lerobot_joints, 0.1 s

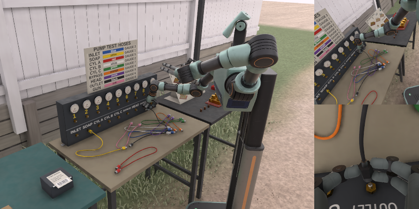R joints 19 32 71 20 -79 -53, 544 -527 51, 20 -21 -96, 72 69 0, 14, tips 0 -17 129, 12 13 130, -12 15 130. L joints 2 137 135 36 49 133, 352 99 553, 4 -94 -34, -91 11 -40, 126, tips 0 102 126, 12 -103 129, -12 -103 129. Torso joints 828. Base. Camera 455 1407 981, 1 -91 -42, -100 -2 3
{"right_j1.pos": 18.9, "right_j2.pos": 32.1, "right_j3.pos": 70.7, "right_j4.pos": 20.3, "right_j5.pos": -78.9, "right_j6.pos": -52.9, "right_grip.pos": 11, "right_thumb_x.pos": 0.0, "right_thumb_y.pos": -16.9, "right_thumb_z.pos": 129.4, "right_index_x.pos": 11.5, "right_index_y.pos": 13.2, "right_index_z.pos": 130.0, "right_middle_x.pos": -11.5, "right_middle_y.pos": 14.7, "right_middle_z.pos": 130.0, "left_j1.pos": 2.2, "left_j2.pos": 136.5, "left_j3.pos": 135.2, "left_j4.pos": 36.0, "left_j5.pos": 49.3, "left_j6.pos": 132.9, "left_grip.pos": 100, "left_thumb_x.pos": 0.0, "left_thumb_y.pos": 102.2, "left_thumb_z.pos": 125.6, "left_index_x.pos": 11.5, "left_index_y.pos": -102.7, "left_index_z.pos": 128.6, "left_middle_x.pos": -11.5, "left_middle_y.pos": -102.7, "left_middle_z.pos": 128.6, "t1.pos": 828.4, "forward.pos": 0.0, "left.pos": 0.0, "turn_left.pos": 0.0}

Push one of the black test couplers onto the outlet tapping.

{"right_j1.pos": 18.8, "right_j2.pos": 32.0, "right_j3.pos": 70.8, "right_j4.pos": 20.1, "right_j5.pos": -78.7, "right_j6.pos": -52.9, "right_grip.pos": 0, "right_thumb_x.pos": 0.0, "right_thumb_y.pos": -6.9, "right_thumb_z.pos": 123.4, "right_index_x.pos": 11.5, "right_index_y.pos": 5.3, "right_index_z.pos": 126.0, "right_middle_x.pos": -11.5, "right_middle_y.pos": 4.7, "right_middle_z.pos": 124.9, "left_j1.pos": 2.1, "left_j2.pos": 136.6, "left_j3.pos": 135.1, "left_j4.pos": 36.1, "left_j5.pos": 49.4, "left_j6.pos": 132.8, "left_grip.pos": 100, "left_thumb_x.pos": 0.0, "left_thumb_y.pos": 101.9, "left_thumb_z.pos": 125.3, "left_index_x.pos": 11.5, "left_index_y.pos": -102.6, "left_index_z.pos": 128.4, "left_middle_x.pos": -11.5, "left_middle_y.pos": -102.6, "left_middle_z.pos": 128.4, "t1.pos": 828.4, "forward.pos": -0.1, "left.pos": 0.0, "turn_left.pos": 0.0}
